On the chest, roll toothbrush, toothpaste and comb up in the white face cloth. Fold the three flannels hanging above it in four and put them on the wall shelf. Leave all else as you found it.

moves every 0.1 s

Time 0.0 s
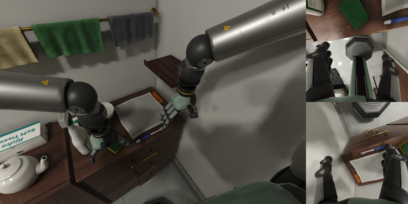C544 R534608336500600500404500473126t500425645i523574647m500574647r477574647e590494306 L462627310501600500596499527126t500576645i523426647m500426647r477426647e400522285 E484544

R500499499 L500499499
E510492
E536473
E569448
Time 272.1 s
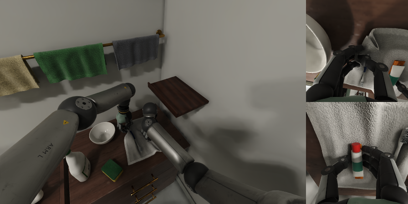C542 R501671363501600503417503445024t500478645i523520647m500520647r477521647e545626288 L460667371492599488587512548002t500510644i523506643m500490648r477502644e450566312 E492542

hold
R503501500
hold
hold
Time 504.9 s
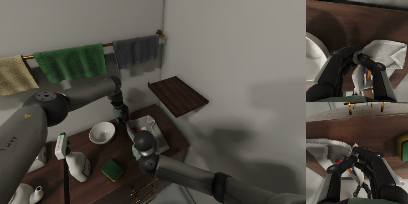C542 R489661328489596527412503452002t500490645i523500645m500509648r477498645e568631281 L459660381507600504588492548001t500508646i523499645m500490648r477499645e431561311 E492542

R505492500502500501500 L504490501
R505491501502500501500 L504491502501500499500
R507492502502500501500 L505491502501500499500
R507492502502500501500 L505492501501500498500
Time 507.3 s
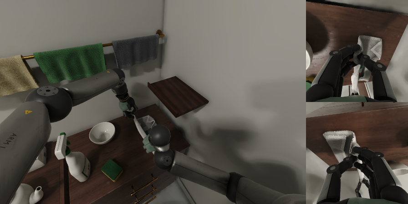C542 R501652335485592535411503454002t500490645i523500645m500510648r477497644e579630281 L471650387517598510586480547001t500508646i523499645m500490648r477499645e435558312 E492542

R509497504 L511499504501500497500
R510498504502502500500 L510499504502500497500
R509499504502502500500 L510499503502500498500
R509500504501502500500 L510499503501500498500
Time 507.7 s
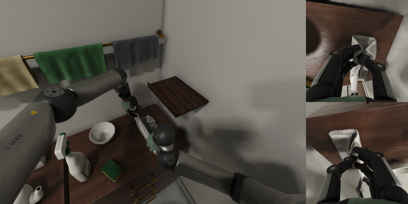C542 R506651337485591538410504456002t500490645i523500645m500510648r477497644e582630280 L476650390521597512585476546001t500508646i523499645m500490648r477499645e438559312 E492542

R509501503501502501500 L510501503501500498500
R509503503501502501500 L509503503501500498500
R507504503501502500500 L508503502501500498500
R505503502 L506502501
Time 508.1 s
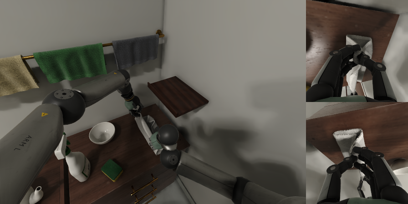C542 R509653339485591539409503459001t500490645i523500645m500510648r477496644e583631277 L480651392523596512585474546001t500508646i523499645m500490648r477499645e443561313 E492542

R504502501501501500500 L505502500501500499500
hold
hold
L499499498
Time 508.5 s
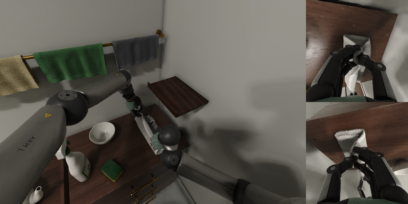C542 R510654340486590540409503460001t500490645i523500645m500510648r477496644e583631275 L482652393524596513584472546001t500508646i523499645m500490648r477499645e444561313 E492542

hold
hold
hold
hold
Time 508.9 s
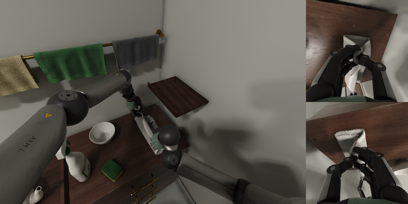C542 R510654340486590540409503460001t500490645i523500645m500510648r477496644e583631275 L482652393524596513584472546001t500508646i523499645m500490648r477499645e445562313 E492542

R499499498
hold
R499499499
R499499499
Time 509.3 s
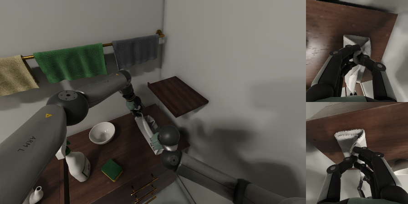C542 R510654339486590540409503460001t500490645i523500645m500510648r477496644e583631276 L482652393524596513584472546001t500508646i523499645m500490648r477499645e445562313 E492542

hold
hold
R501500499 L501500498501499500500
R503501501 L504502499502499500500
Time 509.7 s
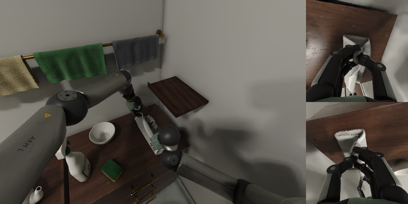C542 R510654340486590540409503460001t500490645i523500645m500510648r477496644e583631275 L482652393524596514584472546001t500508646i523499645m500490648r477499645e444562313 E492542

R505502502500501500500 L506504500503499500500
R506504502 L507505502503499501500
R507505502499501499500 L507506502504499501500
R507506502 L507507501504499501500
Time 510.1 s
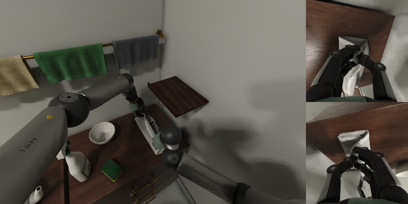C542 R513656341487591539408503461001t500490645i523500645m500510648r477496644e583633273 L485655394523595519584471546001t500508646i523499645m500490648r477499645e445563312 E492542

R505508502499501499500 L505508501504499502500
R503509501498501499500 L504509500504499502500
R503509501498500499500 L503511499503499502500
R502509500497500499500 L502511499502499502500
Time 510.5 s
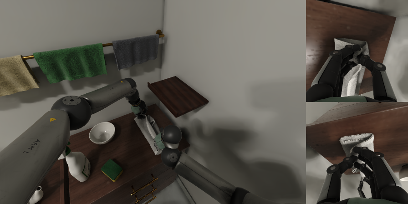C542 R515660342488592537408503461001t500491645i523500645m500510648r477496644e580635270 L487660395520595524584471546001t500508646i523499645m500490648r477499645e445566312 E492542

R501509499497500498500e492501503 L501510499502499502500
R499509499496500498500 L500510498502499503500
R496508498496500498500 L498510497502499503500
R495506497496499498500 L496509497502500503500
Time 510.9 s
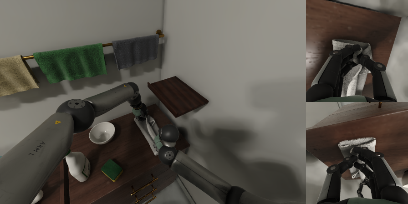C542 R514665342490595531408503461001t500491645i523500645m500510648r477496644e577635271 L487665395515595527585474546001t500508646i523499645m500490648r477499645e447569312 E492542

R495504497497499498500 L495506496501500503500
R496502497498499499500 L496504496
hold
hold
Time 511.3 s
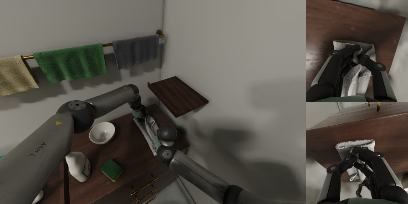C542 R513666341491596528409503459001t500491645i523500645m500510648r477496644e576635272 L486667395513595527585475546001t500508646i523499645m500490648r477499645e447570311 E492542

hold
hold
hold
L498499499
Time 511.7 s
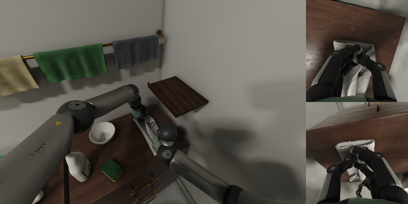C542 R513666341491595528409503459001t500491645i523500645m500510648r477496644e576635272 L486667395513595527585475546001t500508646i523499645m500490648r477499645e447570311 E492542

hold
hold
hold
hold
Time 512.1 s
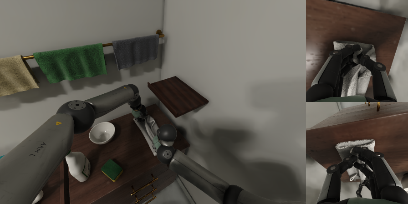C542 R513666341491595528409503459001t500491645i523500645m500510648r477496644e576635272 L485667395513595527585475546001t500508646i523499645m500490648r477499645e447570311 E492542

hold
hold
hold
hold
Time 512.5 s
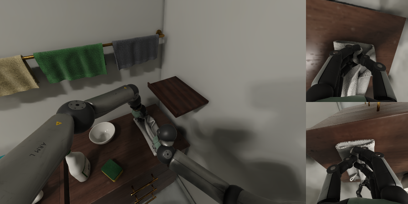C542 R513666341491595528409503459001t500491645i523500645m500510648r477496644e576635272 L485667395513595527585475546001t500508646i523499645m500490648r477499645e447570311 E492542

hold
hold
hold
hold
hold
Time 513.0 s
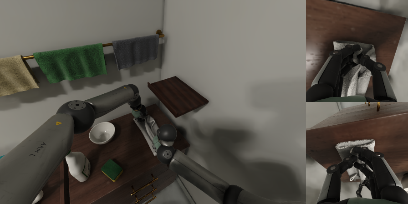C542 R513666341491595528409503459001t500491645i523500645m500510648r477496644e576635272 L485667395513595527585475546001t500508646i523499645m500490648r477499645e447570311 E492542

hold
hold
hold
hold
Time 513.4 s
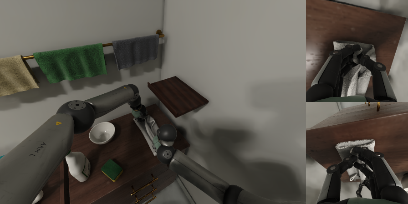C542 R513666341491595528409503459001t500491645i523500645m500510648r477496644e576635272 L485667395513595527585475546001t500508646i523499645m500490648r477499645e447570311 E492542

hold
hold
hold
hold
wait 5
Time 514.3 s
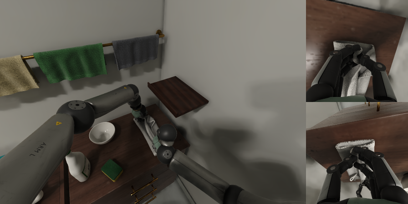C542 R513666341491595528409503459001t500491645i523500645m500510648r477496644e576635272 L485667395513595527585475546001t500508646i523499645m500490648r477499645e447570311 E492542

hold
hold
hold
hold
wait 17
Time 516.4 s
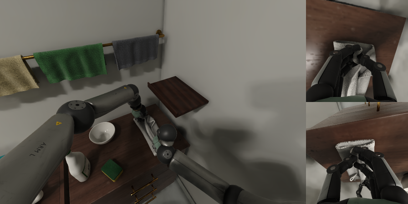C542 R513666341491595528409503459001t500491645i523500645m500510648r477496644e576635272 L485667395513595527585475546001t500508646i523499645m500490648r477499645e447570311 E492542

hold
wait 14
Rt500506497i500505501m500495498r500505502
Rt500495499i500514502m500505499r500517503
Rt500486500i500521502m500512499r500523502
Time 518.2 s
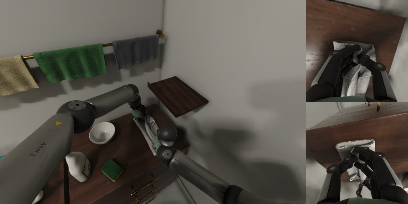C542 R513666341491595528409503459003t500490644i523505645m500511648r477501645e576635272 L485667395513595527585475546001t500508646i523499645m500490648r477499645e447570311 E492542

Rt500484501i500518501m500512499
Rr500515501
R499499499t500494500r500508500 L500499498
hold
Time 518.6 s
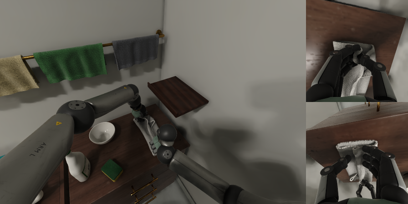C542 R513666341491596528409503459029t500476645i523522646m500523647r477522647e576635272 L485667395513595527585475546001t500508646i523499645m500490648r477499645e447570311 E492542

hold
hold
hold
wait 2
R500497499501501500500
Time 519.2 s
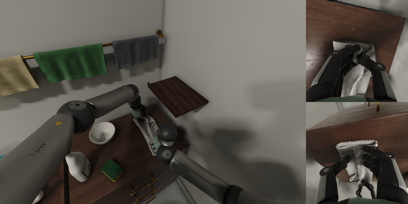C542 R513666341491595528409503460030t500475645i523522646m500523647r477523646e576635272 L485667395513595527585475546001t500508646i523499645m500490648r477499645e447570311 E492542

R501493499502501501500
R504490500504501502500
R507489500505502502500
R510490501505503502500
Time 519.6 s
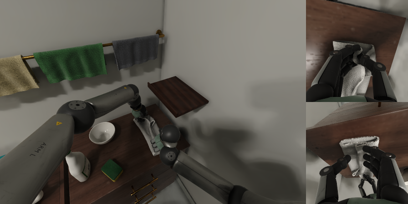C542 R515662342489593534407503462030t500475645i523522646m500523647r477523646e579634271 L485667395513595527585475546001t500508646i523499645m500490648r477499645e447570311 E492542

R512492501505504502500
R514495501504504502500
R514496501503504502500
R511498500502503502500
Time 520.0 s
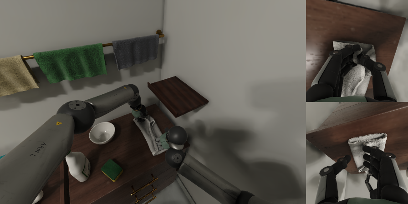C542 R521660343488591540405502468030t500475645i523522646m500523647r477523646e583635267 L485667395513595527585475546001t500508646i523499645m500490648r477499645e447570311 E492542

R508499500502502501500
hold
hold
hold
hold
